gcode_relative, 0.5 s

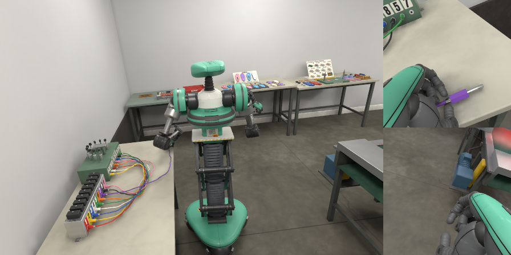R 375 -407 1034, 32 9 -94, -6 -99 -12, 7, tips 18 31 106, 18 63 108, 6 43 74, -10 40 66, -22 39 60. L 257 372 815, 33 4 -94, 13 -99 0, 7, tips 18 -31 105, 18 -62 107, 7 -43 74, -10 -40 66, -21 -39 60. Base. Camera -1492 62 1766, 91 5 -40, 1 -100 -9

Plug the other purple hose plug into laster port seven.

T1 G91 G1 X0.0 Y0.0 Z0.0 A0.0 B0.0 C0.0 S7.5
T2 G91 G1 X0.0 Y0.0 Z0.0 A0.0 B0.0 C0.0 S0.3
T2 M100 (thumb) -0.7 -4.8 0.2
T2 M100 (index) 1.0 6.0 0.2
